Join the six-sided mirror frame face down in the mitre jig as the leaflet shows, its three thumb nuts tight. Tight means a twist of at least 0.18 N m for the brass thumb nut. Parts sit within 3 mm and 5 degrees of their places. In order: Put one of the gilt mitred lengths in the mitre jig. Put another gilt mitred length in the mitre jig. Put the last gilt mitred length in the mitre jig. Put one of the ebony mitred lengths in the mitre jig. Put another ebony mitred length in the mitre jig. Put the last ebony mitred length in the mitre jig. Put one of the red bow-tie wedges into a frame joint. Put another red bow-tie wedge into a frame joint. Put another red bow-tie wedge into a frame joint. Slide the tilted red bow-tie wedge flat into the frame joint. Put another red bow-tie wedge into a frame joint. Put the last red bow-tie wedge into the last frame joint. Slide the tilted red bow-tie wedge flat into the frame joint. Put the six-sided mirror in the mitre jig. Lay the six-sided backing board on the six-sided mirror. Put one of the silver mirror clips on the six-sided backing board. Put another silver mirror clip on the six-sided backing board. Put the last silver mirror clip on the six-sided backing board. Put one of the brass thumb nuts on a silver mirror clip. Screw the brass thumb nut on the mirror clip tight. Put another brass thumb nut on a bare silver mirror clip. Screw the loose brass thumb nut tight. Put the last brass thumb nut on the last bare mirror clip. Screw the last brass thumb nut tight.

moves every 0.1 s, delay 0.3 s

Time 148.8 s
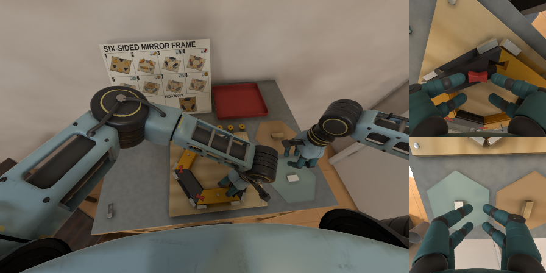C558 R576625303500600500491500600016t519484631i519516631m481516631r481484631e624549247 L525636288489598514421500439036t519526610i519474610m481475610r481525610e459557293 E495558

L499485499
L499487499
hold
L500496499
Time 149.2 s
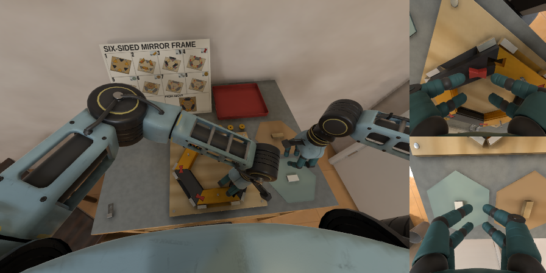C558 R576625303500600500491500600016t519484631i519516631m481516631r481484631e624549247 L524633288489599514421500439036t519526610i519474610m481475610r481525610e458555293 E495558

hold
hold
L499499499
hold
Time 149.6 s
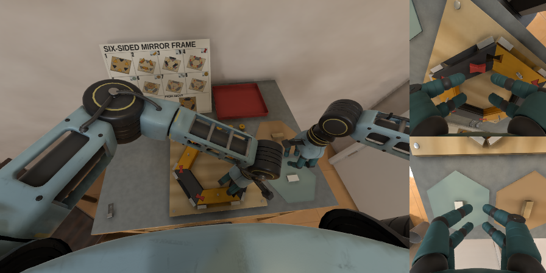C558 R576625303500600500491500600016t519484631i519516631m481516631r481484631e624549247 L524630287489599514421500439036t519526610i519474610m481475610r481525610e458554294 E495558

hold
Lt500502503i500498503m500498503r500502503
Lt500510512i500489512m500489512r500511512
Lt500523519i500475520m500474520r500525520
Lt500531517i500466518m500466518r500534518
Lt500529509i500471511m500470511r500530511
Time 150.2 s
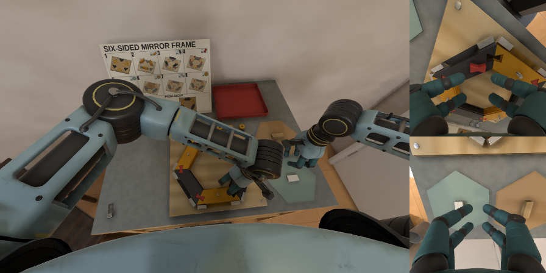C558 R576625303500600500491500600016t519484631i519516631m481516631r481484631e624549247 L525630288489598514421500439038t519527612i519473611m481474611r481526611e458554294 E495558

Lt500518503i500484504m500483504r500517504
Lt500509500i500491500m500491500r500510500
Lt500503500m500496500
hold
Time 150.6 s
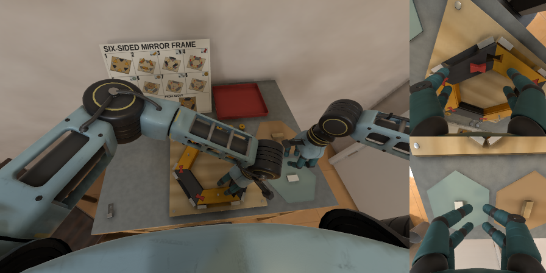C558 R576625303500600500491500600016t519484631i519516631m481516631r481484631e624549247 L525630288489598514421500439105t519561631i519440631m481440631r481560631e458554294 E495558

Rt500497501i500502501m500503501r500497501 Lr500501500
Rt500485504i500514504m500515504r500485504
Rt500470504i500532504m500532504r500468504
Rt500459500i500541500m500542500r500457500
Rt500464496i500539496m500538496r500462496
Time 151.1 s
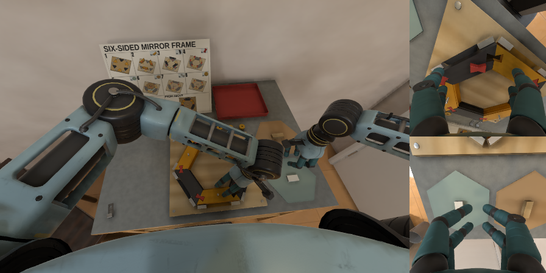C558 R576625303500600500491500600018t519483632i519517632m481517632r481483631e624549247 L525630288489598514421500439112t519566631i519434631m481434631r481566631e458554294 E495558

hold
Rt500490497r500488497
hold
hold
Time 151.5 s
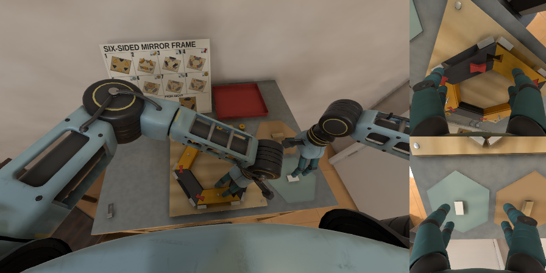C558 R576625303500600500491500600101t519440633i519557634m481558633r481442633e624549247 L525630288489598514421500439112t519566631i519434631m481434631r481566631e458554294 E495558

R502500489t500512500i500489500m500488500r500512500 L499492497500488499500t500488500i500512500m500512500r500488500
R506501478r500512500 L499485496500475497500
R509508468t500511500i500489500m500488500r500511500 L498485493499459496500t500489500i500511500m500511500r500489500
R510517464t500511499i500490499m500489499r500510499 L498490492499448495500t500489499i500511499m500510499r500490499
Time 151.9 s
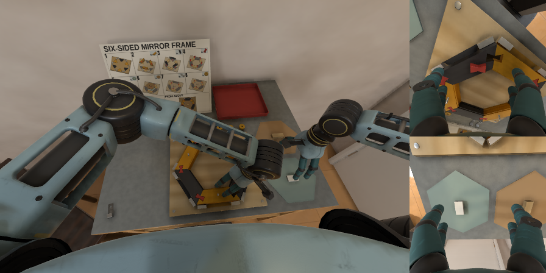C558 R576625303500600500491500600111t519435631i519566631m481565631r481434631e624549247 L525630287489598513421500438112t519566631i519434631m481434631r481566631e458554294 E495558

R507526472t500511497i500490499m500489497r500511499 L498495491498441496500t500489500i500511500m500510500r500489500
R504532483t500511493i500489497m500488493r500511496 L498498491498438497500t500488500i500511500m500511500r500489500
R501532493t500516484i500488489m500485485r500512488 L498500492498436499500t500488500i500512500m500511500r500489500e496514499
R500528497t500516483i500485484m500484483r500517482 L497501492498437501500t500488500i500512500m500511500r500489500
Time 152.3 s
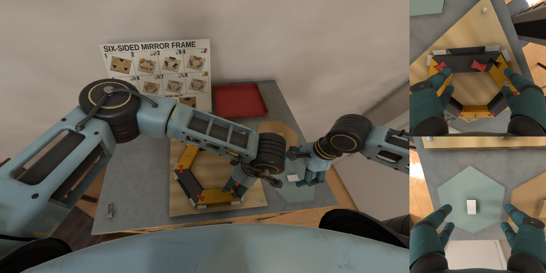C558 R579628293500600500491500600085t519451631i519552631m481550631r481449631e625548238 L524625286489599507459502409085t519550631i519449631m481449631r481552631e457554294 E495558

R500517499t499513487i500485484m500487486r500515484 L498504492499444502500t500488500i500512500m500511500r500489500
Rt500508492i500488487m500491490r500511488 L498507493499455502500t500488500i500512500m500511500r500489500
R499502498t500502497i500491491m500497496r500504495 L499506495500472502500t500488500i500512500m500512500r500488500
R499500498t500502498i500497496m500498497r500502497 L499504497t500488500i500512500m500512500r500488500
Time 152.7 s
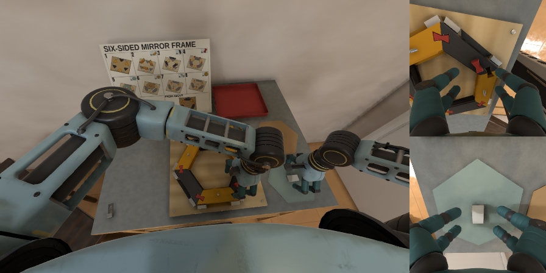C558 R580639290500600500490500600049t519470615i519536621m481532617r481466619e625548239 L524625283489599496532500405057t519535631i519462631m481461631r481539631e455558294 E495558

Ri500498497m500498498r500502497 L499501498500496500500t500490500i500513500m500513500r500487500
Ri500499500m500497499r500503499 Lt500495500i500506500m500512500r500488500
Rt500504498i500494498m500494498r500506498 Lt500497500i500506500m500506500r500494500
Rt500500499i500499500m500499500r500501500 Li500502499m500503499r500498499
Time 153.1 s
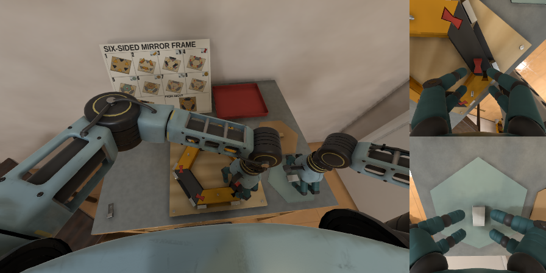C558 R580640290500600500490500600035t519475610i519526610m481526610r481473611e625549240 L524627281488599492561501420029t519521631i519476631m481474632r481526632e455561294 E495558

Rt500499500m500501500 Lt500494499i500508498m500506498r500494498
Rt500498501i500502500r500498500 Lt500499500i500502500m500502500r500498500
Lm500501500
hold
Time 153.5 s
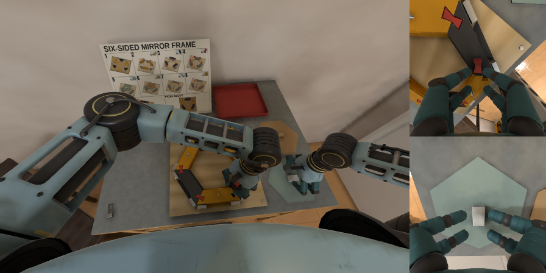C558 R580640290500600500490500600030t518477609i519523609m481522609r481477610e625549240 L524627281489599492561500421018t519517631i519482631m481482631r481518631e455561294 E495558

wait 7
L499503499
L499506499500499500500
L499509499
L499509499
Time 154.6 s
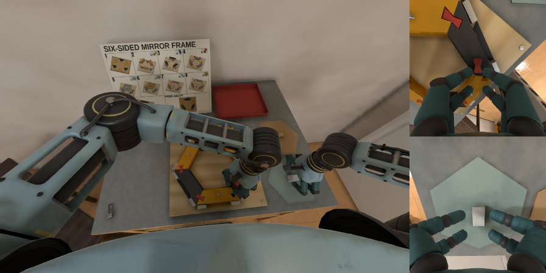C558 R580640290500600500491500600033t518475609i519525609m481524609r481475610e625549240 L524627281489599492561500420016t519516631i519484631m481484631r481516631e455561294 E495558

L499509499
L499507499t500495500i500505500m500505500r500494500
L499505499
L499504499t500495500i500505500r500494500
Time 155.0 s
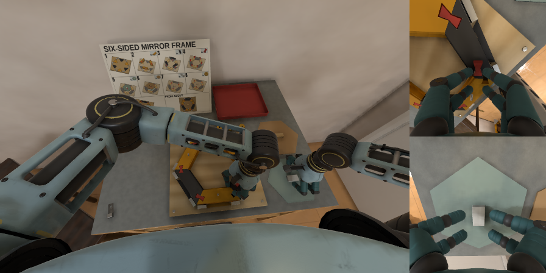C558 R580640290500600500491500600033t518475609i519525609m481524609r481475610e625549240 L524630281489599492561500421016t519516631i519484631m481484631r481516631e455562293 E495558

Lt500495500i500505500m500505500r500494500
Lt500499500i500501500m500505500r500494500
Lm500505500r500494500
L499501498m500505500
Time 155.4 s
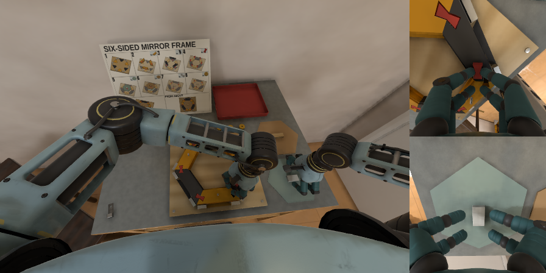C558 R580640290500600500491500600033t518475609i519525609m481524609r481475610e625549240 L524632281489599492561500421008t519511631i519488631m481488631r481511631e455563293 E495558

L496498491500501500500t500496499i500506498m500503499r500496498
L493496483500502500500t500491496i500514494m500511494r500488493
L492495479t500486494i500521490m500518490r500481489
L492496479500502500500t500485493i500522489m500519489r500480488
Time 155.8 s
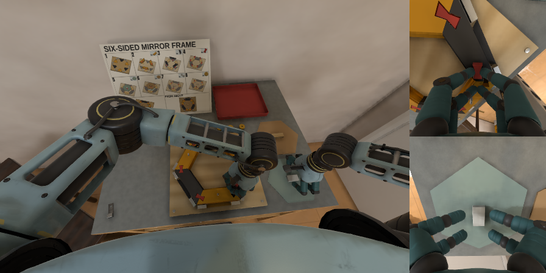C558 R580640290500600500491500600033t518475609i519525609m481524609r481475610e625549240 L524632281489599492561500421007t519511631i519488631m481492632r481506632e455563293 E495558

R499499499 L494498484r500481489
L496499490t500487494
hold
hold
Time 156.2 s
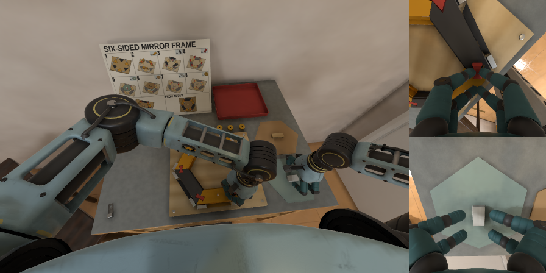C558 R580640290500600500491500600033t518475609i519525609m481524609r481475610e625549240 L521631275489599493559500420003t519509631i519489631m481494630r481504630e454562294 E495558

hold
hold
hold
L499500499
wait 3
L498501499500501500500
L497503499501502501500
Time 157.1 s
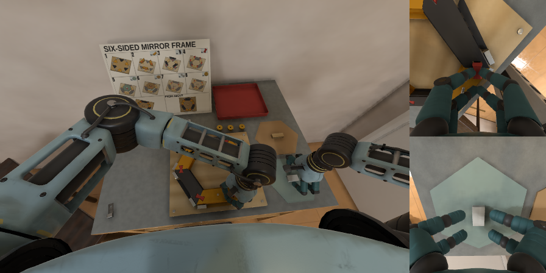C558 R580640290500600500491500600033t518475609i519525609m481524609r481475610e625549240 L521631273489599492559500419003t519509631i519489631m481494630r481504630e453562293 E495558

hold
L498503499
L499502499500500500500
hold
hold
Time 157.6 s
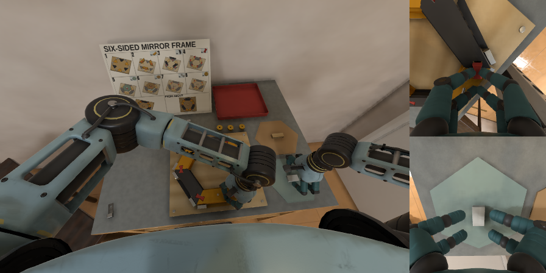C558 R580640290500600500491500600033t518475609i519525609m481524609r481475610e625549240 L520632273488599493558501418003t519509631i519489631m481494630r481504630e454562293 E495558

Lt500490495i500517492m500514492r500486492
Lt500497499i500506498m500505498r500495498
Lt500501500i500499500m500499500r500501500
Lt500503500i500497500m500497500r500503500
L499500499t500505500i500495500m500495500r500505500
Lt500507500i500493500m500493500r500509500
Lt500507500i500493500
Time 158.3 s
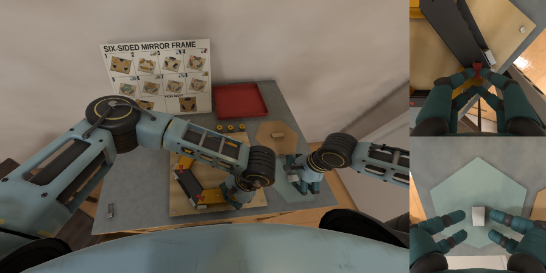C558 R580640290500600500491500600033t518475609i519525609m481524609r481475610e625549240 L520632273488599493558501418005t519510631i519489631m481493631r481505631e454563293 E495558

Lt500506500m500495500r500506500
hold
Li500501500
L499499499t500499500i500503499m500502499r500498499
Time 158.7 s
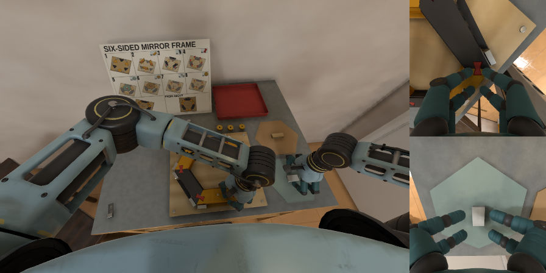C558 R580640290500600500490500600033t518475609i519525609m481524609r481475610e625549240 L520632273488599493558501418017t519516631i519483631m481487631r481513631e454563293 E495558

Lt500494498i500510497m500509497r500491497
Lt500489496i500517493m500517493r500484493
L499497499t500488495i500518492m500518492r500482492
L499494499t500492497i500513494m500512494r500488494
L499488499t500499500i500502499m500504498r500496498
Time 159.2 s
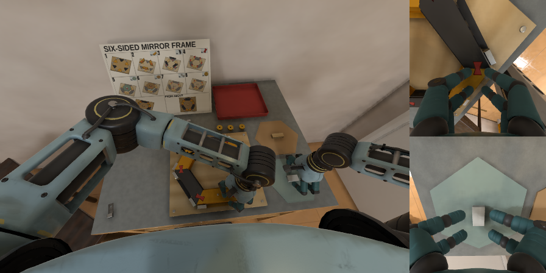C558 R580640290500600500491500600033t518475609i519525609m481524609r481475610e625549240 L520632273488599493558501418018t519518630i519484630m481486630r481513630e454563293 E495558

L499484499t500506503i500492504m500494502r500506502
L499485499t500510504i500485506m500488504r500512504
L499489499m500488503r500512503
L500493499m500491503
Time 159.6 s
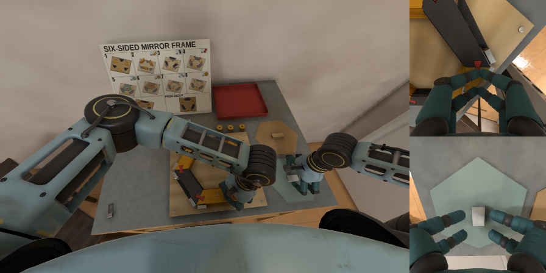C558 R580640290500600500491500600033t518475609i519525609m481524609r481475610e625549240 L520630273488599493558501418000t519509627i519496625m481494627r481506627e453562294 E495558

Lm500495501r500505501
hold
L499499499
hold
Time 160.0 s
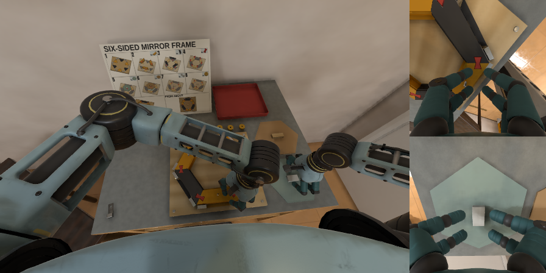C558 R580640290500600500491500600033t518475609i519525609m481524609r481475610e625549240 L520626273488599493558501418019t519518631i519483631m481483630r481517630e453560294 E495558

hold
R498505500 L486497499500495499500t500503500i500497500m500498500r500503500
R497510500 L472495500500488499500
R497512500 L454496500499481499500m500498500
R497511500 L441498501498475499500
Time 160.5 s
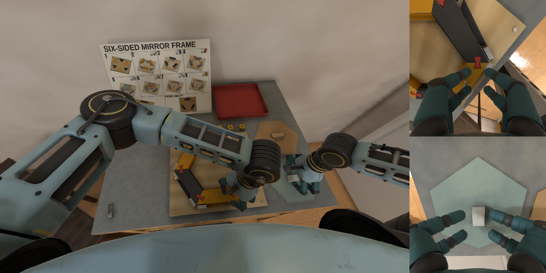C558 R580640290500600500491500600033t518475609i519525609m481524609r481475610e625549240 L520626273488599493558501419021t519519631i519482631m481481631r481519631e453560294 E495558

R499509500 L433499501498471499500e424502496
R499507499t500505500i500495500m500495500r500505500 L430499501497470499500
R499505499r500509500 L429500501497469500500
R500504498t500505500i500495500m500495500r500504500 L429500501496469500500
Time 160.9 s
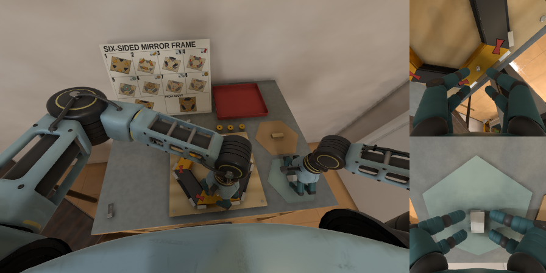C558 R579644291500600500491500600033t518475609i519525609m481524609r481475610e625550243 L505624274492599489575499434027t519522631i519479631m481479631r481522631e439559296 E495558

R500504499t500505500i500495500m500495500r500505500 L429500501495469501500
Rt500503500i500497500m500497500r500501500 L429500501495469501500
Rt500502498i500496497m500496497r500505497 L429500501495470502500
Rt500504496i500492494m500492494r500509494 L430500501494470503500
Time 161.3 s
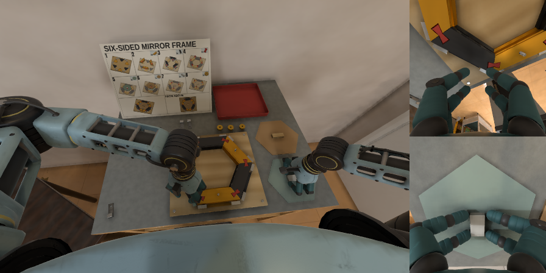C558 R580645291500600500490500600023t518480609i519520609m481520609r481481609e625550244 L482624275499599484594496465027t519522631i519479631m481479631r481522631e411559290 E495558

Rt500506496i500489493m500489493r500512493 L431500501494470503500
R500500499i500490494m500490494 L433500501493471503500
R500488499i500491495m500491495 L442500501494475503500
R500475499t500505497 L455500500495481503500
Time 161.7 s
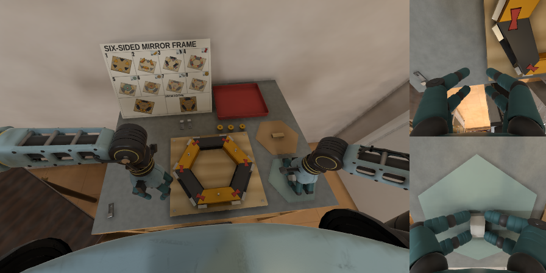C558 R580646291500600500490500600017t518483607i519517607m481517607r481483607e625550245 L458624275504598479600496500027t519522631i519479631m481479631r481522631e386556271 E495558

R497462500 L472500500497489502500
R490457501i500492495 L486500499
R471466505 L495500499500498501500
R452479509
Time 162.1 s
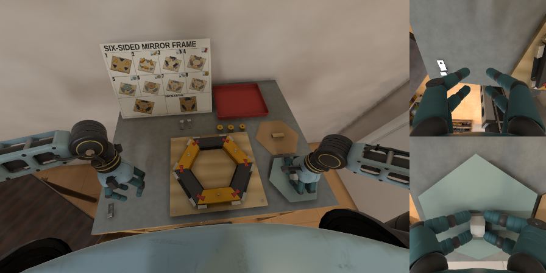C558 R580641291500600500491500600016t518483607i519516607m481517607r481484608e625549242 L440624276509596474596499528027t519522631i519479631m481479631r481522631e374553250 E495558

R438491512
R433496511e480511576
R430498510
R430498508
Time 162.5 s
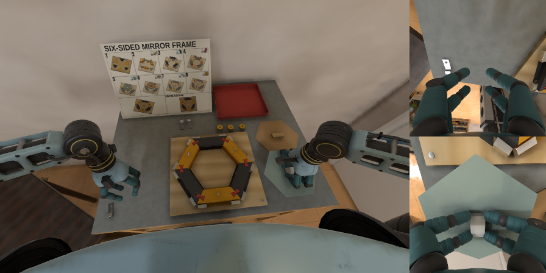C558 R569631293500600500491500600016t518483607i519516607m481517607r481484608e625549245 L438624276509596474595500531027t519522631i519479631m481479631r481522631e373553247 E495558

R430499506
R429499505e447511566
R429499505e443509559
R429499505
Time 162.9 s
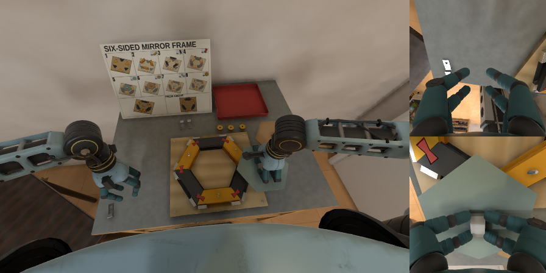C558 R546631297501600500491500600016t518483607i519516607m481517607r481484608e617553271 L438625276509596474595500531027t519522631i519479631m481479631r481522631e373553246 E495558

R431501505
R436504504
R455511503
R476517501t500504498i500493496m500491495r500509494
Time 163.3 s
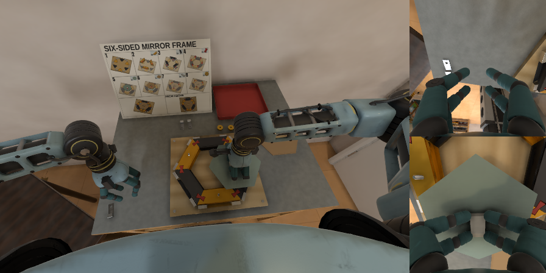C558 R522631299501600500491500600016t518483607i519516607m481517607r481484608e598557292 L438624276509596474595500531027t519522631i519479631m481479631r481522631e373553246 E495558

R493517500
R500511500
R501505499
hold
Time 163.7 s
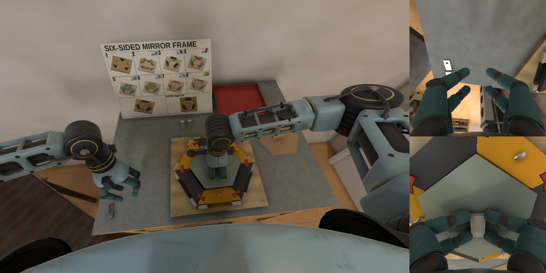C558 R508635300501600500491500600016t518483607i519516607m481517608r481484608e582561300 L438624276509596474595500531027t519522631i519479631m481479631r481522631e374553246 E495558

hold
R501500500
hold
hold
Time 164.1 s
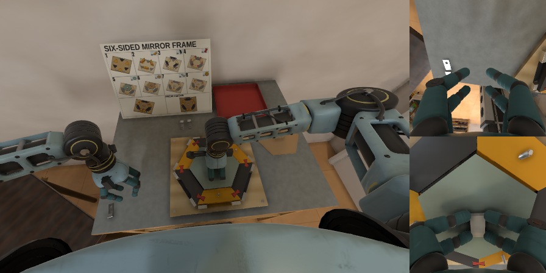C558 R507637300500600500491500600017t518483607i519516607m481517608r481484608e581563300 L438624276509596474595500531027t519522631i519479631m481479631r481522631e373553246 E495558

R501499499
hold
hold
hold
R501499499500499500500
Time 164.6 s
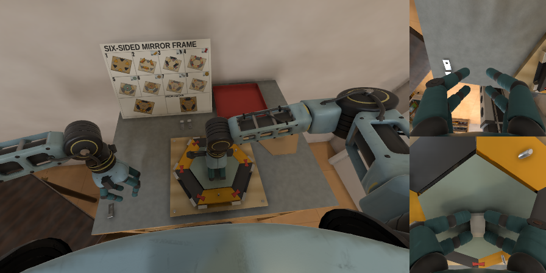C558 R507637300500600500491500600017t518483607i519516607m481517608r481484608e582563300 L438624276509596474595500531027t519522631i519479631m481479631r481522631e373553246 E495558

L502499499
L503499499
hold
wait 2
R500501499501501499500
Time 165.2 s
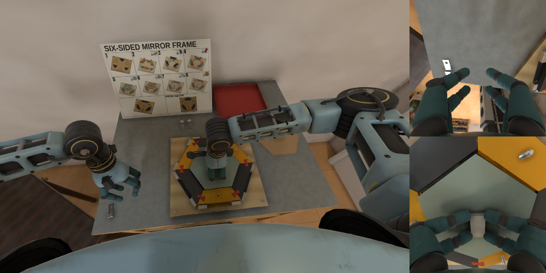C558 R507637300500600500490500599017t518483607i519516607m481517608r481484608e582563300 L438624276509596474595500531027t519522631i519479631m481479631r481522631e373553246 E495558

R499503500501502499500
R499505500
R500506499
R501507498
R501507498
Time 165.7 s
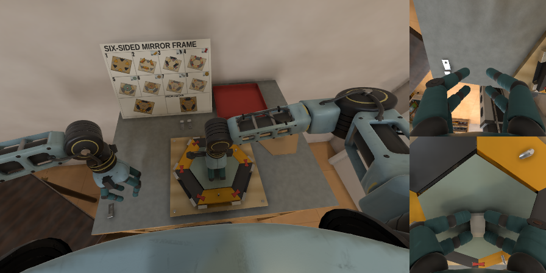C558 R507638300501600501491499600017t518483607i519516607m481517608r481484608e581563301 L439624276509596474595500531027t519522631i519479631m481479631r481522631e373553247 E495558

R501506499
R501504500
R501502500
hold
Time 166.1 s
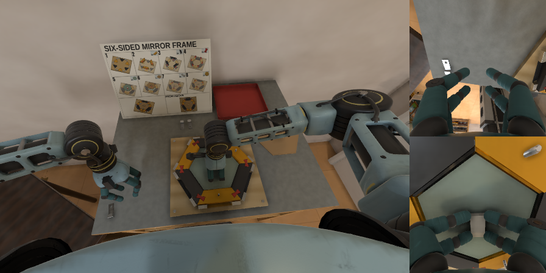C558 R507640300501600501491499600017t518483607i519516607m481517608r481484608e580565300 L439624276509596474595500531027t519522631i519479631m481479631r481522631e374553247 E495558

hold
hold
Rt500502499i500496498m500495497r500505497
Rt500499500i500500499m500499500r500499500
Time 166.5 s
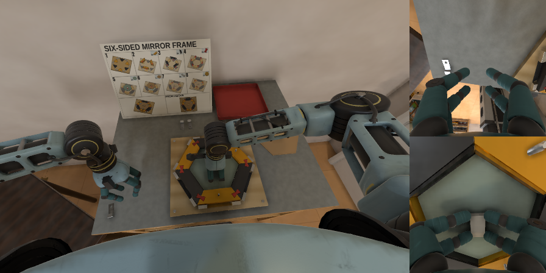C558 R507642301501600501491499600017t518483607i519517608m481517608r481484608e580565300 L439624276509596474595500531027t519522631i519479631m481479631r481522631e374553247 E495558

R500498499t500498500i500502500m500502500r500498500
Rt500496500i500504500m500504500r500496500
R500498499t500496500i500505500m500505500r500496500
R501497499
R501494499m500503500r500496500
R502490499t500498501i500502501e501491502
R503481500m500501501r500498501e503488502
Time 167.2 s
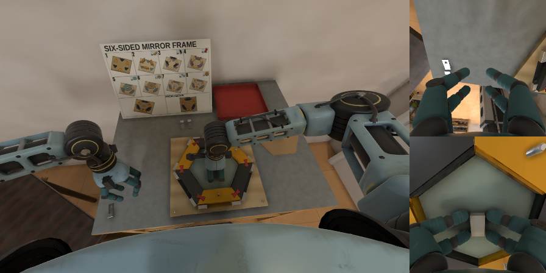C558 R507641300501600501491499600026t518479608i519521608m481521608r481480608e580565300 L439624276509596474595500531027t519522631i519479631m481479631r481522631e374553247 E495558

R507474503t500499501r500500501
R520475513
R535482523
R547490532
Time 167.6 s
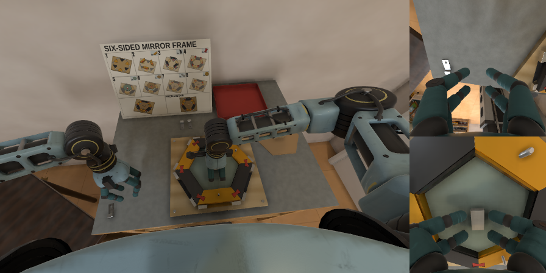C558 R508637301501600501491499600030t518477608i519523608m481523609r481477609e581563301 L439624276509596474595500531027t519522631i519479631m481479631r481522631e374553247 E495558

R553496535
R554498537500500500500e536488478
R554499537
R554499536500500500500 L500500499
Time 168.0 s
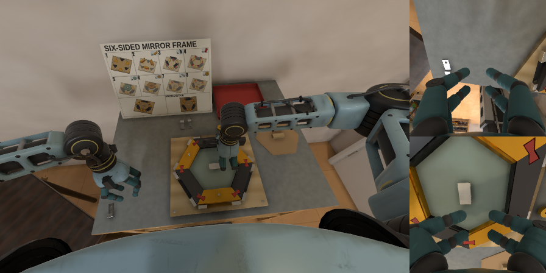C558 R519631309501600501491499600030t518477609i519523609m481523609r481477609e590558297 L439624276509596474595500531027t519522631i519479631m481479631r481522631e374553247 E495558

R554499536
R554498536
R551498535
R543499529
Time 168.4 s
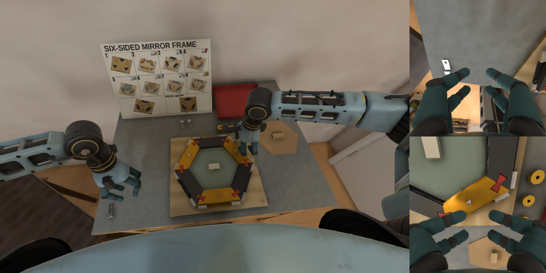C558 R537631322500600500491500600030t518477609i519523609m481523609r481477609e602555289 L438624276509596474595500531027t519522631i519479631m481479631r481522631e373553247 E495558

R533499522
R520499512
R509499505
hold
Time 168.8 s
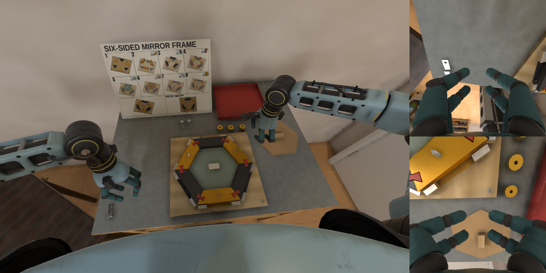C558 R554631333500600500491500600030t518477609i519523609m481523609r481477609e608554284 L438624276509596474595500531027t519522631i519479631m481479631r481522631e373553247 E495558

hold
R500500499500500500500
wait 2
R500499499 B500496500
B499484502
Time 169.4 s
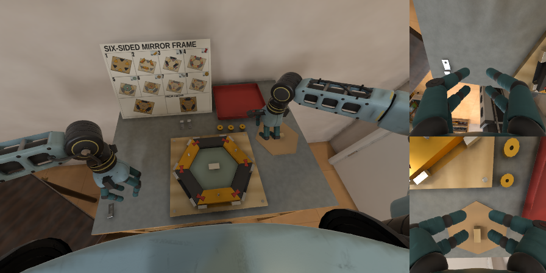C558 R557631335500600500491500600030t518477609i519523609m481523609r481477609e609554283 L438624276509596474595500531027t519522631i519479631m481479631r481522631e373553247 E495558

B497469503
B496458504
B496457504
B497464503
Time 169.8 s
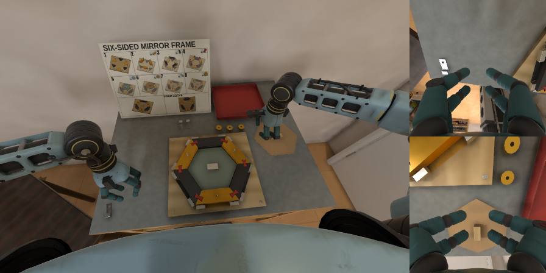C558 R558630335501600500491500600030t518477609i519523609m481523609r481477609e610554282 L439625276509596474595499531027t519522631i519479631m481479631r481522631e374553247 E495558

B499479502
hold
hold
hold
